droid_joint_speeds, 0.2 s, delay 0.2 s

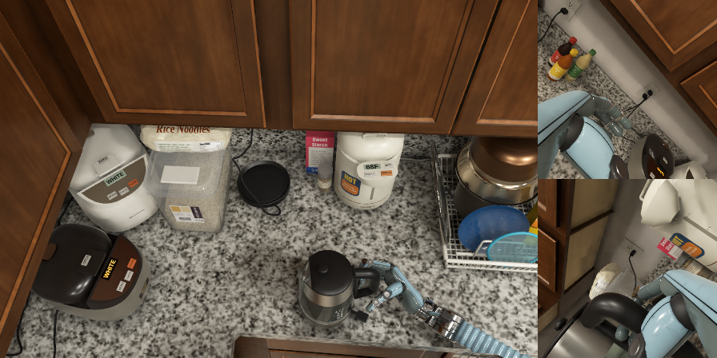R joints -53 8 29 123 12 25 113, 218 -460 144, 91 39 12, 37 -91 16, 52, tips 12 22 126, 23 90 120, 4 92 118, -13 91 116, -28 95 107. L joints 70 60 -26 122 -119 67 -41, 537 13 453, 13 -99 -11, -92 -16 35, 108, tips 16 -23 126, 25 -155 127, 7 -155 127, -11 -156 122, -28 -156 103. Torso joints 457. Camera 333 63 1377, 10 -55 -83, -99 -9 -6

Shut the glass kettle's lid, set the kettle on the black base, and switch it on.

[0.00, 0.00, 0.00, 0.00, 0.00, 0.00, 0.00, 0.68, 0.000, 0.000, 0.000, -0.006, -0.038, -0.031, 0.001, -0.033, -0.034, 0.008, -0.031, -0.028, 0.013, -0.034, -0.018, 0.01, -0.01, 0.00, 0.00, 0.00, 0.00, 0.00, 0.00, 0.000, 0.000, 0.000, 0.000, 0.000, 0.000, 0.000, 0.000, 0.000, 0.000, 0.000, 0.000, 0.000, 0.000, 0.000, 0.000]
